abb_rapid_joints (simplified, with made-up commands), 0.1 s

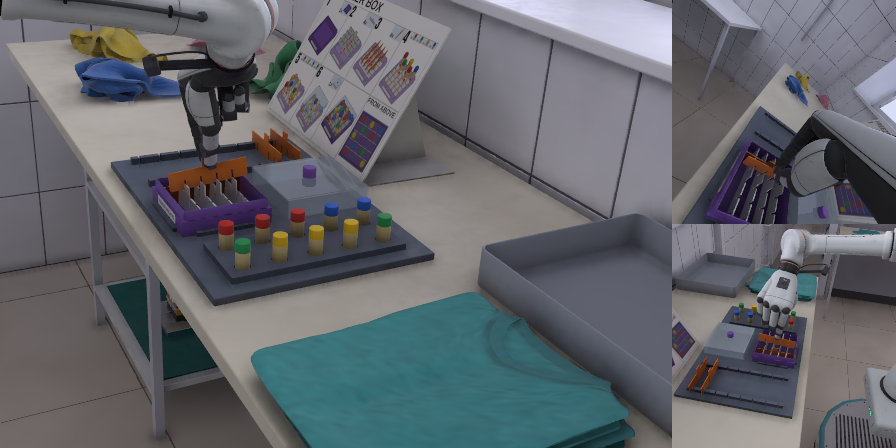R joints 8 9 90 14 98 -131, 574 89 963, 10 9 -99, 9 99 10, 0, tips 21 56 176, 23 74 178, 9 64 89, -14 60 80, -31 60 73. Torso joints 302. Base. Camera 138 -1096 1460, 44 79 -43, 88 -47 5
MoveAbsJ [8.0,8.6,90.4,13.9,97.7,-131.2], v10, fine, tool0;
g_MoveTo 0.0;
Set_thumb [21.3,56.3,176.1];
Set_index [23.4,74.1,178.4];
Set_middle [9.2,64.1,89.0];
Set_ring [-14.1,60.2,79.9];
Set_little [-31.2,60.0,72.5];
Set_torso [301.5];
Set_base [0.0,0.0,0.0];

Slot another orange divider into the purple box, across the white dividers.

MoveAbsJ [8.0,8.4,91.4,14.3,97.0,-131.5], v40, fine, tool0;
Set_thumb [22.5,68.0,172.3];
Set_index [25.7,61.3,173.4];
Set_middle [9.3,64.1,88.9];
Set_ring [-14.3,60.5,79.8];
Set_little [-30.7,60.0,72.4];
Set_base [0.1,0.2,0.0];
